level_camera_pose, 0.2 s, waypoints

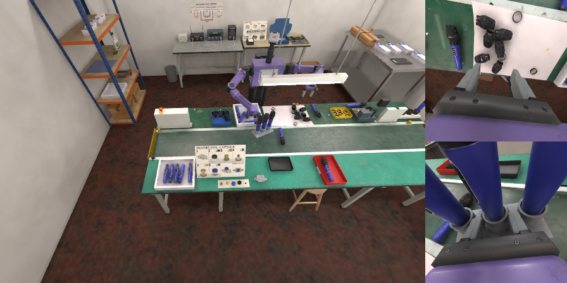R 472 1369 1285, 38 46 -80, -90 0 -43, 50. L 940 1203 1589, 0 100 0, -100 0 2, 66. Base. Camera 1481, -2 77 64, 100 2 0
R618842571538546420410500457050 L735801647500600500400500502066 B500500500

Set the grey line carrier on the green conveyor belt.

R609846563527545415405500470040 L735801648
